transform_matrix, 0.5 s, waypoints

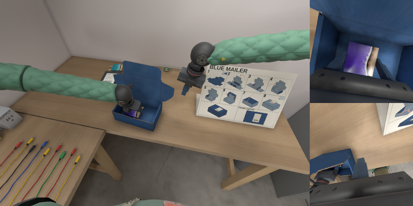R 626 -125 195, 4 16 -99, -31 -94 -17, 0. L 634 141 35, 33 -11 -94, -31 -95 0, 85. Base. Head 2 48. Camera 143 3 656, 66 2 -75, 3 -100 0
right matrix: 0.949 -0.311 0.044 0.626 -0.314 -0.935 0.165 -0.125 -0.010 -0.170 -0.985 0.195; gripper: 0.000
left matrix: 0.892 -0.313 0.327 0.634 -0.293 -0.950 -0.111 0.141 0.345 0.003 -0.939 0.035; gripper: 0.085
base: 0.000 0.000 0.000
head: 0.034 0.837

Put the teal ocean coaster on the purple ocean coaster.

right matrix: 0.949 -0.311 0.044 0.626 -0.314 -0.935 0.164 -0.125 -0.010 -0.170 -0.985 0.195
left matrix: 0.892 -0.314 0.325 0.634 -0.293 -0.950 -0.111 0.141 0.344 0.004 -0.939 0.037; gripper: 0.100
head: 0.036 0.836
